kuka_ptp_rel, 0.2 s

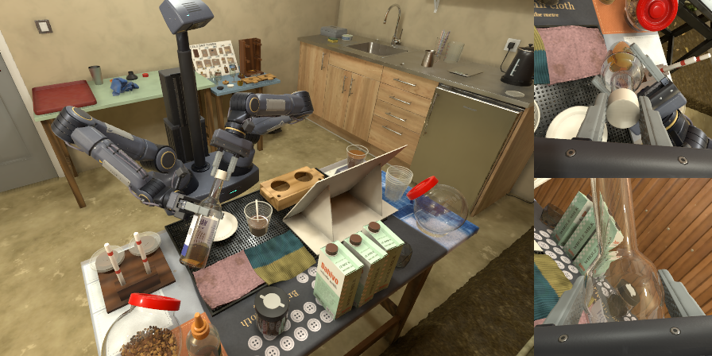R joints 63 28 60 124 -52 -35 131, 542 -188 193, 87 50 1, 35 -62 71, 74. L joints 4 50 81 82 114 -64 58, 487 -127 272, 36 -61 -71, -38 -79 48, 32. Torso joints 386. Base. Camera 1172 -428 782, -68 46 -58, 56 83 0

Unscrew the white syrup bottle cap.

R: GRIP(63.6)
L: PTP_REL {A1 -0.41, A2 -1.89, A3 -2.64, A4 0.01, A5 2.79, A6 1.88, A7 20.26}
L: GRIP(0.0)
